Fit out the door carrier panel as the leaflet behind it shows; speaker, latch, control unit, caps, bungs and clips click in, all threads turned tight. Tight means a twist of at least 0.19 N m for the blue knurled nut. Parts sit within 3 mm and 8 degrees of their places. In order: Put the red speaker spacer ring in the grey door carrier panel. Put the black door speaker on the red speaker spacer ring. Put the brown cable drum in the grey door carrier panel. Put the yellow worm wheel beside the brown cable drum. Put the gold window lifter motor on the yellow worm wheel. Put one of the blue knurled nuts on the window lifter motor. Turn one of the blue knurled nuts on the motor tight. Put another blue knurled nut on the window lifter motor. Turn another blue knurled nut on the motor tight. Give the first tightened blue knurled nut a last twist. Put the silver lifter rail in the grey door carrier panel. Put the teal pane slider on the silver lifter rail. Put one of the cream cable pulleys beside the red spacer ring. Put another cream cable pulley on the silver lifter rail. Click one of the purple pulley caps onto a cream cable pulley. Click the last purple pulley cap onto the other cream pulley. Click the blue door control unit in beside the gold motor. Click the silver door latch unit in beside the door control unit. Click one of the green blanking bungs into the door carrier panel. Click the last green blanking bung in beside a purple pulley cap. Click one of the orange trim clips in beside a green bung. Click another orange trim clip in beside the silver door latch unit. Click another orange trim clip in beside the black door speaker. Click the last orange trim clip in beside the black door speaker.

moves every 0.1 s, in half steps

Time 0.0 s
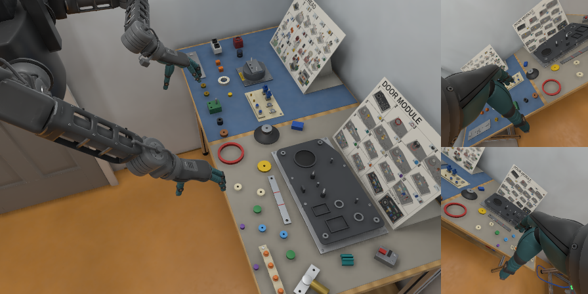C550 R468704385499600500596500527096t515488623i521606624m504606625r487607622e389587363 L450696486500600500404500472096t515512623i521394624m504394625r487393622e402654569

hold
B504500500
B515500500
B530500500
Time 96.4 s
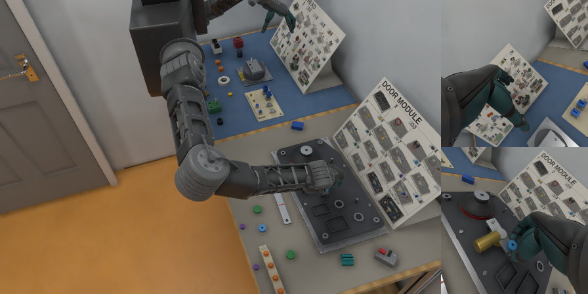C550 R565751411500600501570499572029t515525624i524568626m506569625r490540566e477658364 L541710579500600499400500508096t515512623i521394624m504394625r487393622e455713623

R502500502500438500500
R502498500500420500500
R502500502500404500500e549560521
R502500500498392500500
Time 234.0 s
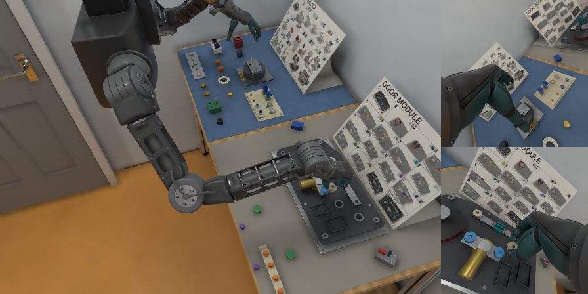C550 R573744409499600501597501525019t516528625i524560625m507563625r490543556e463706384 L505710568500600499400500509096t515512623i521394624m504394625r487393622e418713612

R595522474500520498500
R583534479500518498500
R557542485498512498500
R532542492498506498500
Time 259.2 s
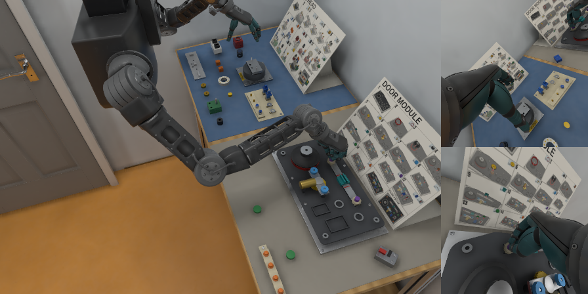C550 R578754447501600500597499476000t515542623i523554624m506551622r490540561e472716411 L505710568500600499400500509096t515512623i521394624m504394625r487393622e419713612

R494506500t501505499i500499500r500501497
R496498500t501503499i500500499m500501501r500501497
R500490500t501500500i500501500m500501501
R500490500t500498500i500501500m500501501r500501499
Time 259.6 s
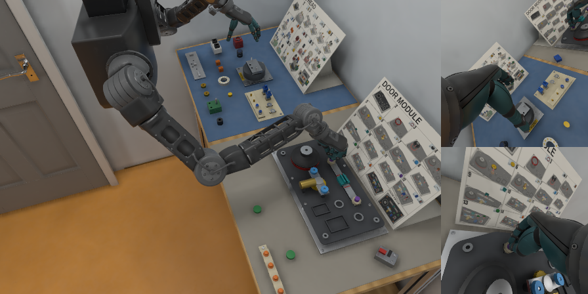C550 R578754447500600500597500477000t516543623i523555624m506552624r490541557e473716411 L505710568500600499400500509096t515512623i521394624m504394625r487393622e419713612

Rt499488502i500508502m500510502r500499508
R500496500t499485502i500512501m500514501
hold
Rr500500503
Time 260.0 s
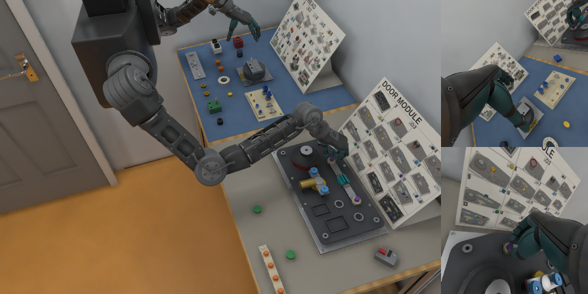C550 R578752447500600500597500476020t515530625i523565625m506565625r490540565e473715411 L505710568500600499400500509096t515512623i521394624m504394625r487393622e419713612

Rt500497500
hold
hold
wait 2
R497488510t500488500i500511500m500512500
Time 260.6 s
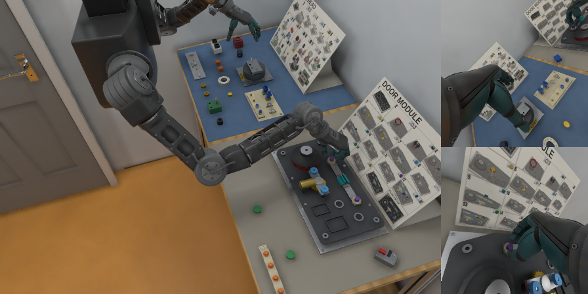C550 R578752447500600500597500476025t515527625i523567625m506567625r490540566e473715411 L505710568500600499400500509096t515512623i521394624m504394625r487393622e419713612

R489478525t500483500i500516500m500517500e504496502
R479482549500502500500
R470498570500504500500
R463514590
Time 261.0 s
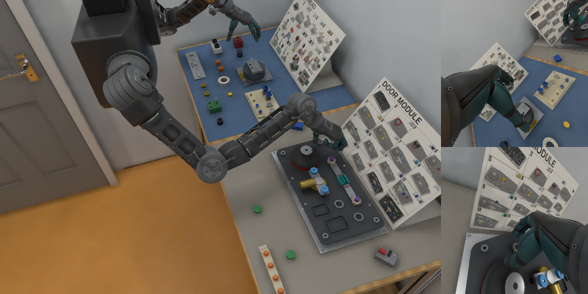C550 R574749455500600500597500475057t515511625i523582625m506583625r490540566e473716414 L505710568500600499400500509096t515512623i521394624m504394625r487393622e419713612

R462520596500504500500
R461526594500504500500
R461530592500504500500e495512546
R459534595500504500500e506502536
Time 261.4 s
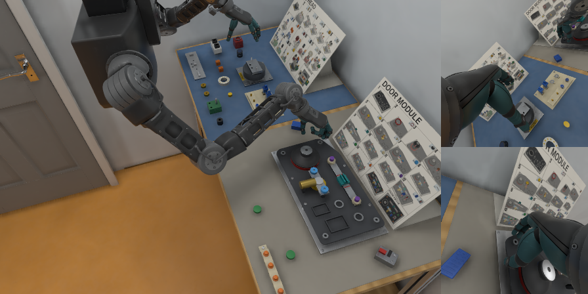C550 R566755477500600500596500472058t515510624i523583625m506583625r490540566e472719424 L505710568500600499400500509096t515512623i521394624m504394625r487393622e419713612

R461532592500504500500e508500538
R463530590e501504550
R465530586500502502500e495506556
R470524570500502502500e495504548
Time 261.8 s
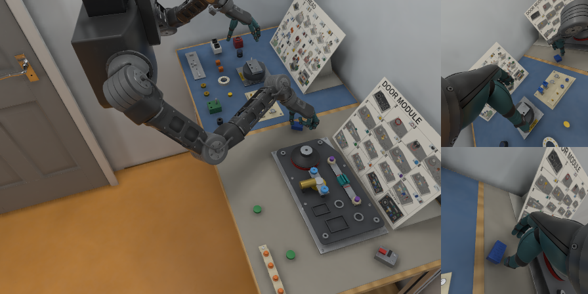C550 R558761495500600500595500470058t515510624i523583625m506583625r490540566e472720433 L505710568500600499400500509096t515512623i521394624m504394625r487393622e419713612

R479516549500502500500e496502534
R489508525
hold
hold
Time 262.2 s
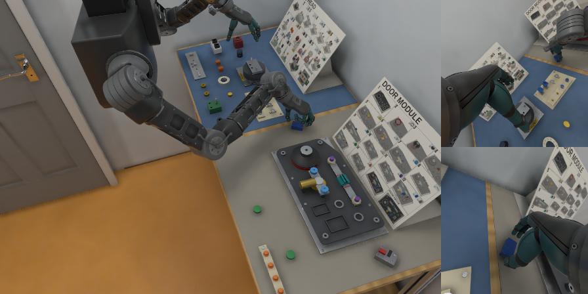C550 R556763500500600500595500470058t515510624i523583625m506583625r490540566e472720438 L505710568500600499400500509096t515512623i521394624m504394625r487393622e419713612

hold
hold
R500510500500502500500
R500518498t500506500i500495500m500495500
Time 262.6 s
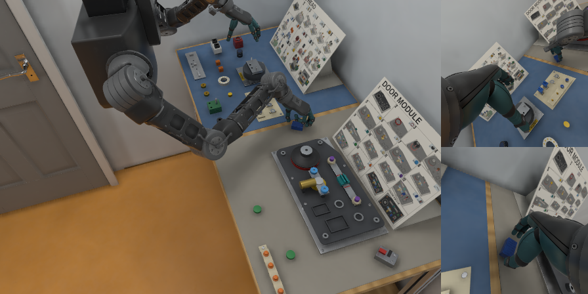C550 R556764500500600500595500469058t515510624i523583625m506583625r490540566e472720438 L505710568500600499400500509096t515512623i521394624m504394625r487393622e419713612

R500522500500502500500
R500518500i500495500m500495500
Rt500504500i500495500m500495500
Rt500504500i500495500m500495500
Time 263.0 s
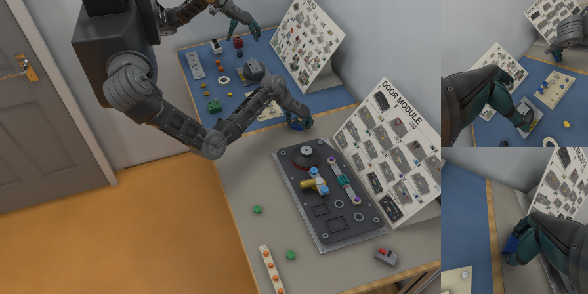C550 R556767500500600500595500468045t515516625i523576625m506577625r490540566e471721438 L505710568500600499400500509096t515512623i521394624m504394625r487393622e419713612

R500500500t500504500i500495500m500495500
Rt500499500i501500500m500495500
Rt501514497i500494499m500494498r500500499
Rt502529492i499487497m500488496r500500497
Rt504541486i498481495m499483493
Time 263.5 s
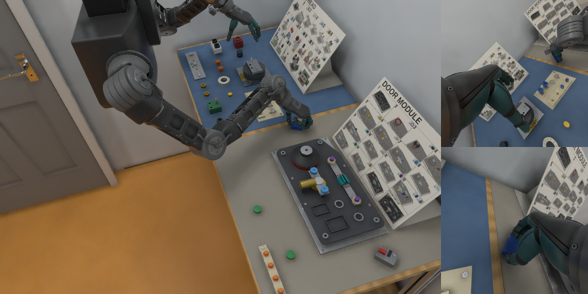C550 R556767500500600500595500468041t515518624i524574625m506574625r490540565e471721438 L505710568500600499400500509096t515512623i521394624m504394625r487393622e419713612

Rt503538487r500500497
R500496500t504539487i498479495m499480493r500500497
R500474498
R502448492502498500500r500500497
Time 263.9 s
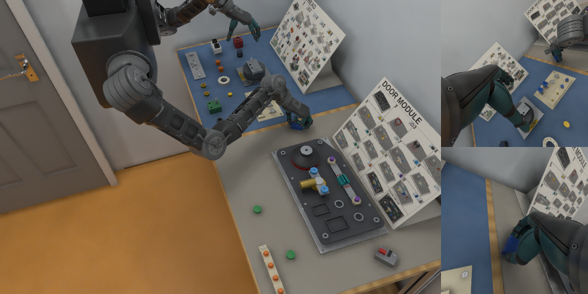C550 R556765499500600500595500468040t515519624i524574625m506574625r490540561e471721438 L505710568500600499400500509096t515512623i521394624m504394625r487393622e419713612

R505424476502496500500
R503414456502494500500t504540486r500501497e513490451
R504420434502490500500e514488425
R505434414504486500500e503490410
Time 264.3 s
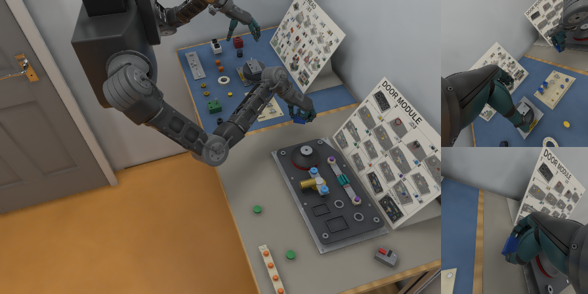C550 R557749492501600502596500473040t515519624i524573625m506574625r490541558e473719429 L505710568500600499400500509096t515512623i521394624m504394625r487393622e419713612

R506456399506482500500r500501498e486494403
R504470394506482498500e474494401
R506484391506482498500e468490402
R506490389506482498500r500501499
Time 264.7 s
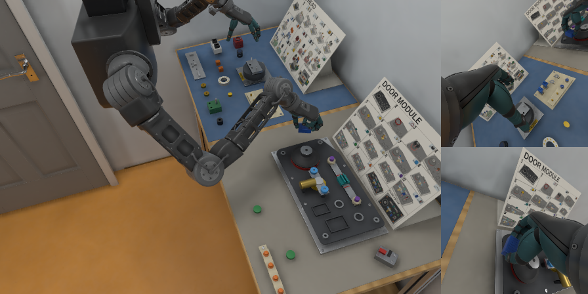C550 R558743471501600506599499485040t515519624i524573625m506574625r490542556e469718409 L505710568500600499400500509096t515512623i521394624m504394625r487393622e418713612

R507494387506482498500
R505496387504482498500
R505496387506482496500
R506494389506482496500
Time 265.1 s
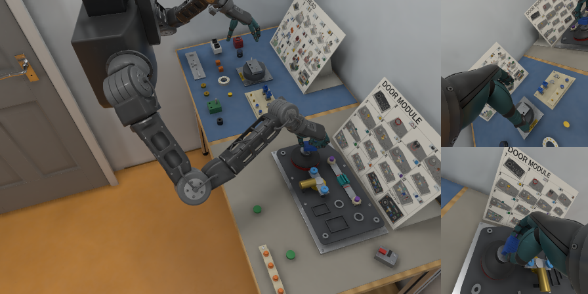C550 R559742448502599510600498498040t515519624i524573625m506574625r490543556e461713391 L505710568500600499400500509096t515512623i521394624m504394625r487393622e418713612

R505494387506482496500
R508496389506482496500
R507498387506482496500
R506502389504482496500
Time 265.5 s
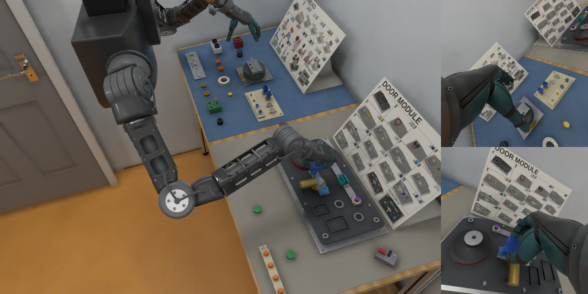C550 R560741426504599514599495511040t515519624i524573625m506574625r490543556e453705377 L505710568500600499400500509096t515512623i521394624m504394625r487393622e418713612

R506510389504482496500
R506520393506482496500
R506536405506484496500
R504550424504488498500
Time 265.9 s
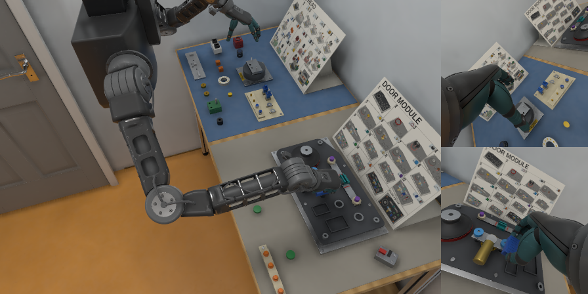C550 R562745405505598518597491523040t515519624i524573625m506574625r490543556e448699369 L505710568500600499400500509096t515512623i521394624m504394625r487393622e418713612

R501556454502492498500
R501550478
R500532494
hold
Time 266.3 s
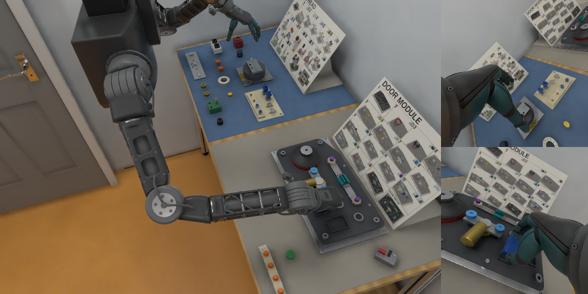C550 R562754398505598520596490526040t515519624i524573625m506574625r490543556e448701371 L505710568500600499400500509096t515512623i521394624m504394625r487393622e418713612

hold
hold
R500506500
R500510500502498502500
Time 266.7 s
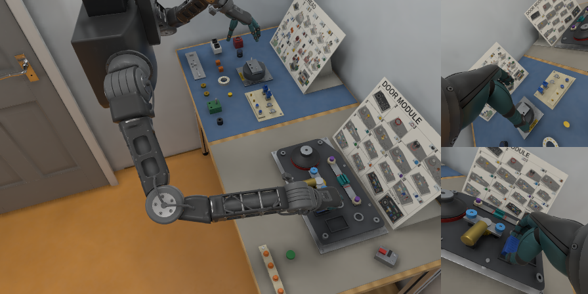C550 R562755398505598519596490526040t515519624i524573625m506574625r490543556e448701371 L505710568500600499400500509096t515512623i521394624m504394625r487393622e418713612

R500512500
R500508498
R498504494
R495502490498500500500
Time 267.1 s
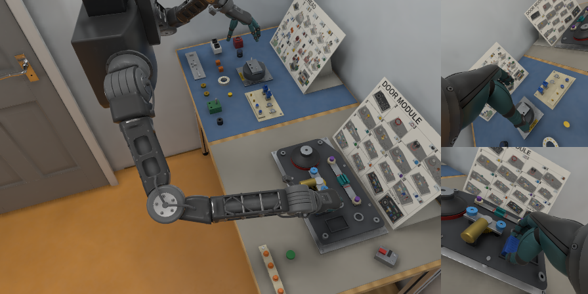C550 R562757398504598521596490527040t515519624i524573625m506574625r490543556e448702372 L505710568500600499400500509096t515512623i521394624m504394625r487393622e418713612

R498500494490500503500
R500502502482500505500
R500504504476500507500
R500504506476500507500
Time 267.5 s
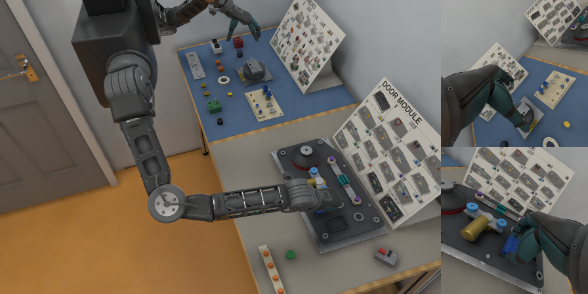C550 R561757398502599511596495528040t516519624i524574625m506574625r490543556e449700371 L505710568500600499400500509096t515512623i521394624m504394625r487393622e418713612

R500504504482500505500
R500504504490500505500
R500504502
R500506502
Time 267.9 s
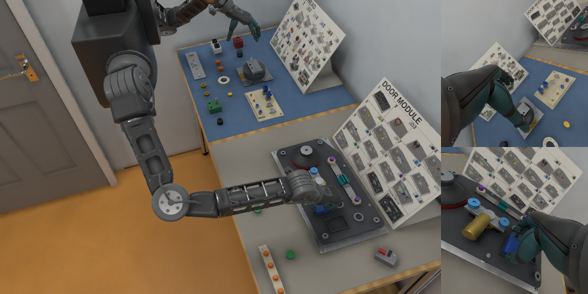C550 R562758398499600503596501528040t516519624i524574625m506574625r490543556e451700372 L505710568500600499400500509096t515512623i521394624m504394625r487393622e418713612

hold
R500502500
hold
hold
R498508500
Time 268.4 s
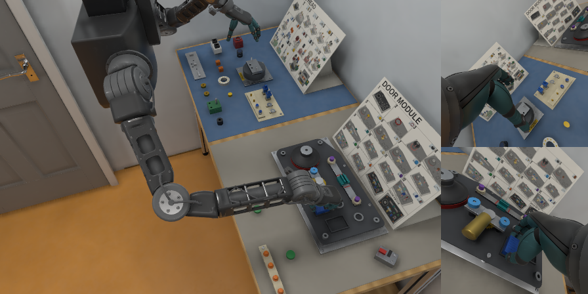C550 R562758398499600502596501528040t515519624i524574625m506574625r490543556e452701372 L505710568500600499400500509096t515512623i521394624m504394625r487393622e418713612

R498514500
R496520498
R494524498
R492530498
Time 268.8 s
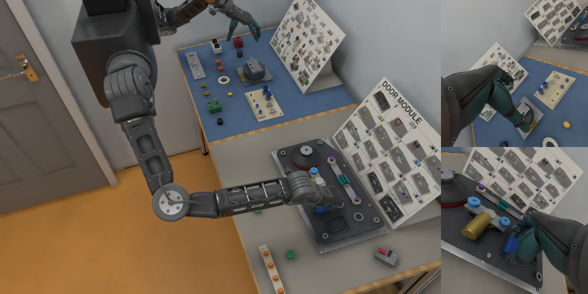C550 R562759398499600503596500528040t516519624i524573625m506573625r490543556e451701372 L505710568500600499400500509096t515512623i521394624m504394625r487393622e418713612

R490534499
hold
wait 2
R492522498
R494512500
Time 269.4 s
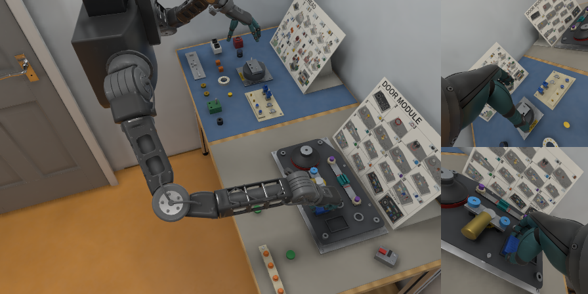C550 R562759398499600503596500528040t516519624i525573625m506573624r490543556e451701372 L505710568500600499400500509096t515512623i521394624m504394625r487393622e418713612

R496502500
R498496500
R500496500
R500496500
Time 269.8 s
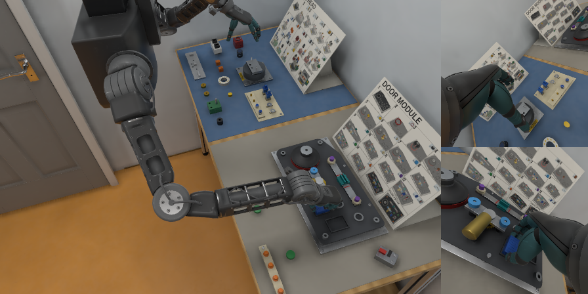C550 R562759399498600502596501528040t515519624i524573625m506574625r490543556e452701372 L505710568500600499400500509096t515512623i521394624m504394625r487393622e419713612

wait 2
R500494500t502521495i499489498m500490497
Rt501500500i500499500m500499500
Rt500498500i500502500m500502500
R500494500t500496500i500504500m500504500
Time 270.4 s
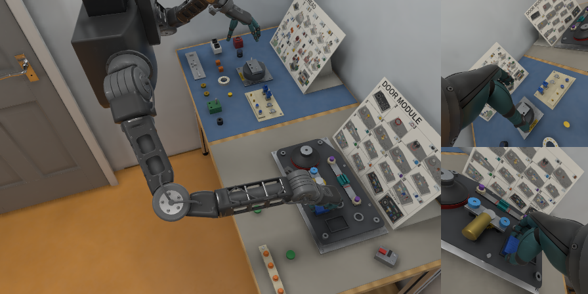C550 R562758399498600502596501528044t515517625i524576626m506576625r490543556e452701372 L505710568500600499400500509096t515512623i521394624m504394625r487393622e419713612

Rt500490500i500509500m500509500r500499502
Rt500491500i499509500m500509500r500499505
Rt500496500i499504500m500504500r500499506
R500496500t500501500r500499506
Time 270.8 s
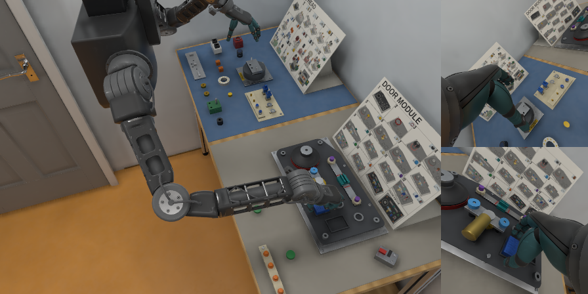C550 R562758399498600502596501528060t515509625i524584626m506584625r490541561e452700372 L505710568500600499400500509096t515512623i521394624m504394625r487393622e418713612

R500478500m500498500r500499505
R500456500r500499504
R500438500
R500434500
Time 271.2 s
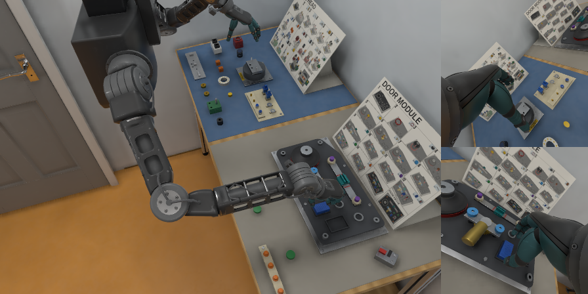C550 R562748399499600502596501528057t515511625i523583626m506582625r490540565e451698370 L505710568500600499400500509096t515512623i521394624m504394625r487393622e418713612

R500454500
R500482500
hold
hold
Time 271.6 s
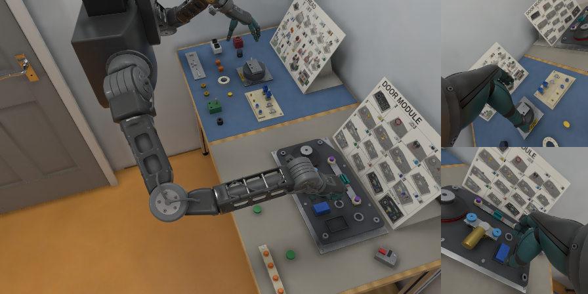C550 R562744399498600502596501528057t515511625i523583626m506582625r490540566e452696369 L505710568500600499400500509096t515512623i521394624m504394625r487393622e418713612

hold
B501500500
B510502500
B524504500
B540507500
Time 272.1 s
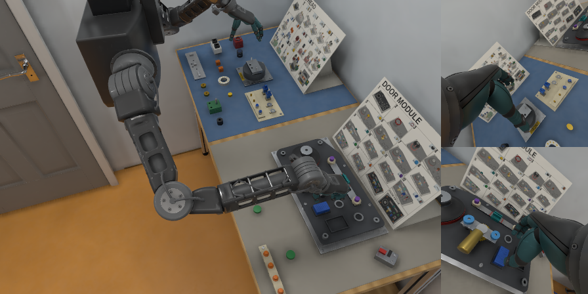C550 R567745400498600502596501528057t515511625i523583626m506582625r490540566e455696370 L510710569500600499400500509096t515512623i521394624m504394625r487393622e422713613

B550509500
B551509500
B543507500
B527505500
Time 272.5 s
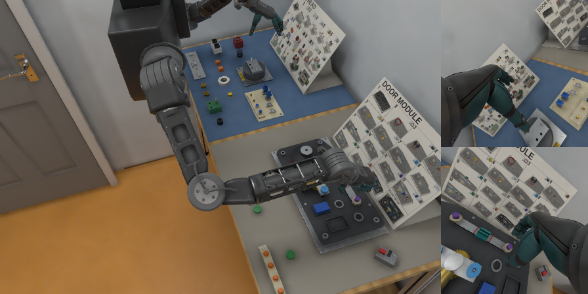C550 R587744406499600502596501528057t515511625i523583626m506582625r490540566e475696376 L530710575500600499400500509096t515512623i521394624m504394625r487393622e441713619

hold
hold
hold
hold
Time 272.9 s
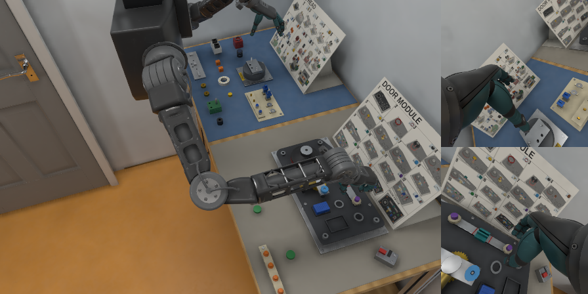C550 R586744406498600502596501528057t515511625i523583626m506582625r490540566e477696376 L530710575500600499400500509096t515512623i521394624m504394625r487393622e444713620

hold
hold
hold
hold
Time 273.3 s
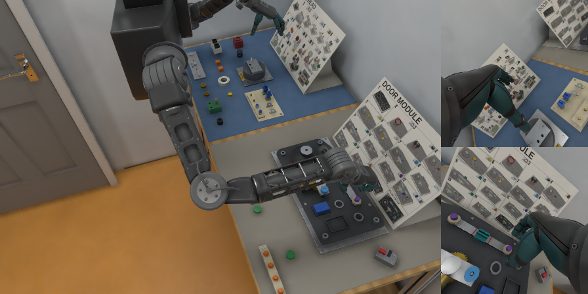C550 R587744406498600502596501528057t515511625i523583626m506582625r490540566e477696376 L530710575500600499400500509096t515512623i521394624m504394625r487393622e444713620

R507504486500508500500t500496500i500504500m500504500
R512510469500518500500t500495500i500506500m500506500
R519516451500528500500
R523518443498532500500
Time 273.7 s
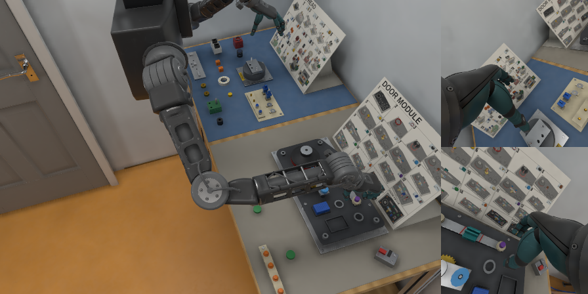C550 R589746400499600503599501517066t515507625i524588626m506587625r490540566e477696377 L530710575500600499400500509096t515512623i521394624m504394625r487393622e444713620

R524520436498536500500
R524522436498536500500t500499500
R524522436498536500500
R526520436498536500500
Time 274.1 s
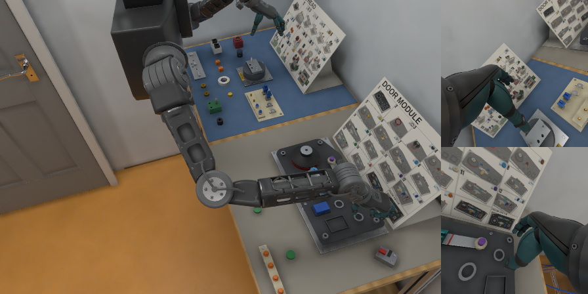C550 R594750387499600502600501492068t515505625i524588626m506588625r490540566e480698380 L530710575500600499400500509096t515512623i521394624m504394625r487393622e444713620

R526520436498538500500
R526520434498538498500
R524522436498536498500
R524522434498536500500
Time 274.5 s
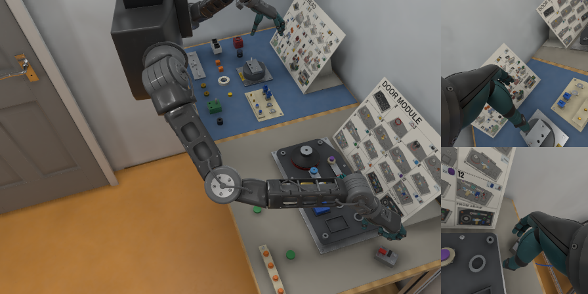C550 R600755373499600502593501464068t515505625i524589626m506588625r490540566e486700384 L530710575500600499400500509096t515512623i521394624m504394625r487393622e444713620

R524520436498536500500
R525518440498534500500
R519516453496528498500
R514512465498520498500
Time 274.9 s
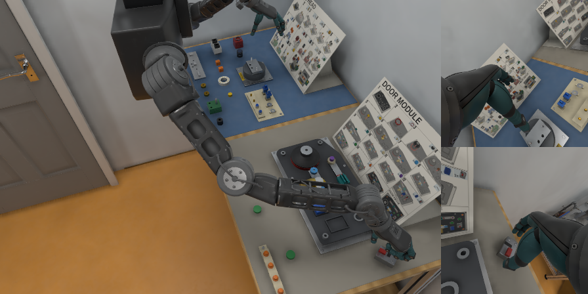C550 R605758362500600501583500444068t515505625i524589626m506588625r490540566e495699390 L530710575500600499400500509096t515512623i521394624m504394625r487393622e444713620

R507506482498510500500
hold
hold
hold
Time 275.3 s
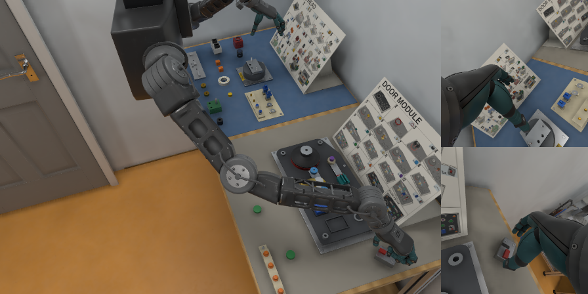C550 R605759360499600500581501442068t515505625i524589626m506588625r490540566e497698391 L530710575500600499400500509096t515512623i521394624m504394625r487393622e444713620

hold
R500510500
R500520500
R500528502
R502526502500500498500t500504500i500497500m500495500
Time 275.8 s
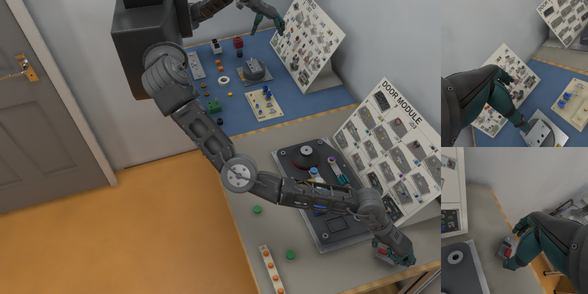C550 R605762360499600500581500442068t515505625i524589626m506588625r490540566e497699392 L530710575500600499400500509096t515512623i521394624m504394625r487393622e444713620

R502526500
R500522500t500504500i500497500m500495500
R500514500t500504500i500496500m500495500
Rt500504500m500495500
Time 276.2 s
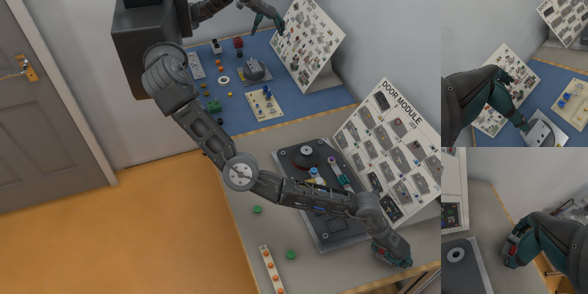C550 R605767360500600500581500442059t515509625i523585626m506582625r490540566e498700394 L530710575500600499400500509096t515512623i521394624m504394625r487393622e444713620

Ri500497500m500495500
Rt500504500i500496500m500499500
Rt500499500i500496500
Ri500496500
Rt500506499m500496499
Rt501522497i499490499m500489498r500500498
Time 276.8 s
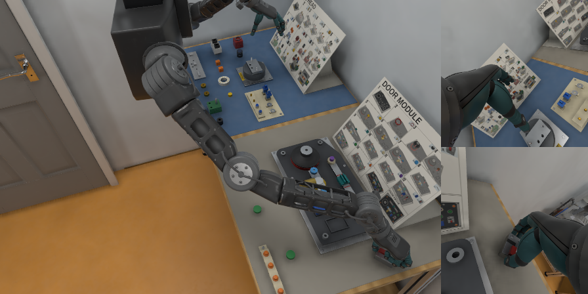C550 R606767360500600500581500442054t515511625i524580626m506580625r490540566e498699394 L530710575500600499400500509096t515512623i521394624m504394625r487393622e444713620

R498498500t502536492i499483497m500482495r500500497
R496480502500498500500t503540489i498480496m499480494
R492462506502494500500t503540488i498478495m499478493r500500497
R481450513504484498500t503540488r500500497
